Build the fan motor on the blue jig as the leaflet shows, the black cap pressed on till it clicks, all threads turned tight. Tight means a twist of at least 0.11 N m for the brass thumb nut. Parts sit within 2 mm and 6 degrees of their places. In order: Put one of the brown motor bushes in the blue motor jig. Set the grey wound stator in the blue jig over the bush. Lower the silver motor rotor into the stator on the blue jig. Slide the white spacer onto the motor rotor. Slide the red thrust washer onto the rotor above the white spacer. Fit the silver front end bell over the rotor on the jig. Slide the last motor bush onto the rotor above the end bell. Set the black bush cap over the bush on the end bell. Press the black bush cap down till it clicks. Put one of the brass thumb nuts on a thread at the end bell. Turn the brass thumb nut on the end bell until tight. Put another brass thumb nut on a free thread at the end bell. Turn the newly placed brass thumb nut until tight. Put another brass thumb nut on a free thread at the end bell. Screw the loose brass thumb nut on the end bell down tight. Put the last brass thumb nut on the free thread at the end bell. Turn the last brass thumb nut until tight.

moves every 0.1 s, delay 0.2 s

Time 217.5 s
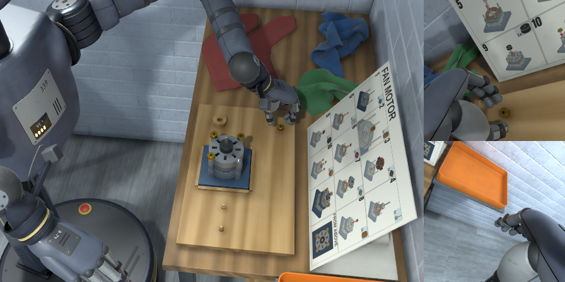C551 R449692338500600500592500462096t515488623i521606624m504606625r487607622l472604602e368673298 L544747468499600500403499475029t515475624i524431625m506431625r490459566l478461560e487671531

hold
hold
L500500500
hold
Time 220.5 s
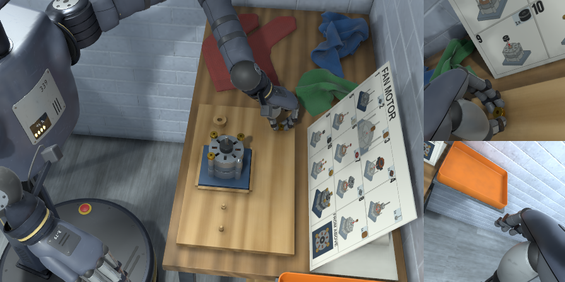C551 R449692338500600500592500462096t515488623i521606624m504606625r487607622l472604602e368673298 L545754470501600499403500474010t515467624i524442625m506442625r490460561l479460555e488674531

L500481499r500499497l500500498
L499472498e496488504
L495469494e497486502
L489470486r499499499l500499499
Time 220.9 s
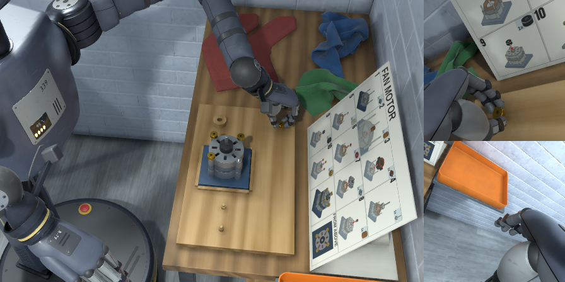C551 R449692338500600500592500462096t515488623i521606624m504606625r487607622l472604602e368673298 L545748469501600499403500474010t515467624i524441625m506442625r491459558l479460553e487671532

L483473477500499500500
L477479469500498500500
L474484463500498500500r500499499l500499499e514487473
L472486460501498501500
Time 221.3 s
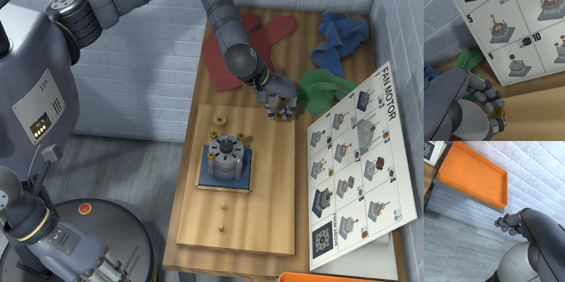C551 R449692338500600500592500462096t515488623i521606624m504606625r487607622l472604602e368673298 L539736462501600499404501473010t515467624i524441625m506442625r490458557l478459552e488666528

L471486460501498501500
L470487460500498500500
L471488461e512488462
L473490463500498501500e510488461
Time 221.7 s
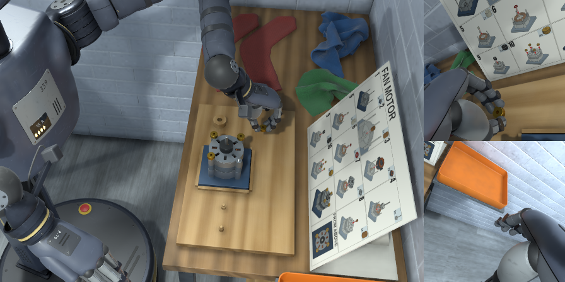C551 R449692338500600500592500462096t515488623i521606624m504606625r487607622l472604602e368673298 L527730445501600500405501470010t515467624i524441625m506442625r490458556l478458551e495661514

L476493467e508492463
L483500476e506499474
L490506486e504503484
L496506495e502503493
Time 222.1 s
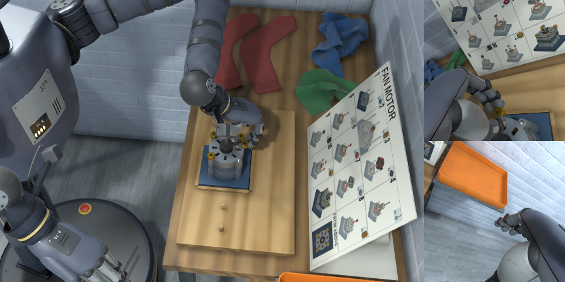C551 R449692338500600500592500462096t515488623i521606624m504606625r487607622l472604602e368673298 L516726431501600500405501468010t515467624i524441625m506442625r490458556l478458551e498658501

L499502499e500500497
hold
hold
L501505500
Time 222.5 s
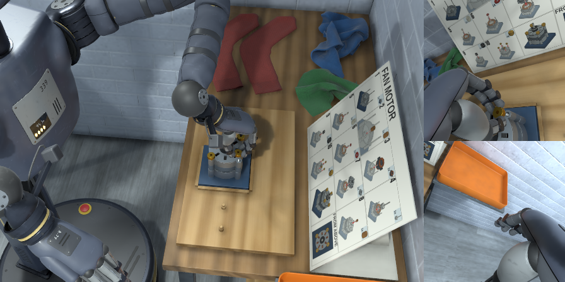C551 R449692338500600500592500462096t515488623i521606624m504606625r487607622l472604602e368673298 L513728427500600500405500468010t515467624i524441625m506442625r490458556l478458551e499658496

L502510500
L502510500
L501507500500502500500
L500504500500516500500
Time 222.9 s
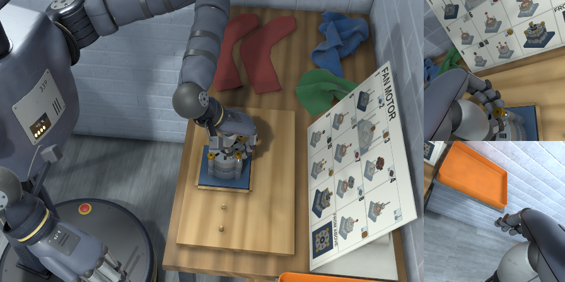C551 R449692338500600500592500462096t515488623i521606624m504606625r487607622l472604602e368673298 L514730427500600500405500468010t515467624i524441625m506442625r490458556l478458551e499660496

L500501501500528499500
L500499500499522499500e495498520
L500499500
hold
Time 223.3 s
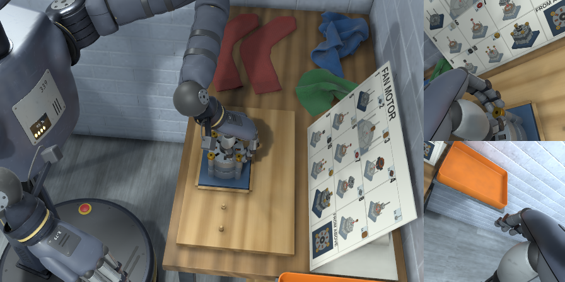C551 R449692338500600500592500462096t515488623i521606624m504606625r487607622l472604602e368673298 L514732427501600500400501493010t516467624i524442625m506442625r490458556l478458551e498661503

hold
Lt500492498i499504499m500503499
Lt500497500i500501500m500501500
Lt500501500i500499500m500499500
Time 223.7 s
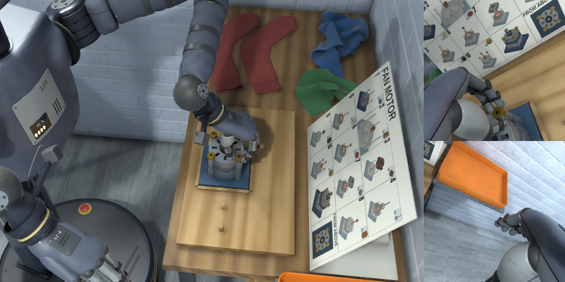C551 R449692338500600500592500462096t515488623i521606624m504606625r487607622l472604602e368673298 L514732427501600499400501496010t516467624i524442625m506442625r490458556l478458551e498660504

Lt500502500i500498500m500498500
Lt500503500i500497500m500497500
Lt500504500i500496500m500496500
Lt500505500i500494500m500493500r500500503l501502502
